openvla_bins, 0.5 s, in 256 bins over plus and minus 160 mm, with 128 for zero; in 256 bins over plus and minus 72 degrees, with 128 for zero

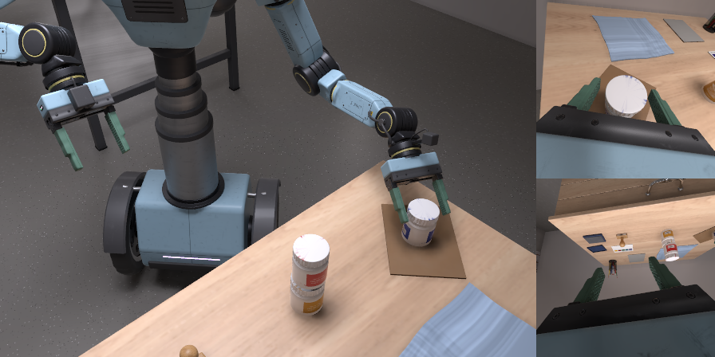R -291 -42 876, 42 91 5, 73 -37 57, 78. L 326 72 1047, 22 94 -27, -97 17 -18, 84. Camera 838, -1 -74 -67

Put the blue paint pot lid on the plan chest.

128 128 128 128 128 128 181 129 124 125 132 127 128 195
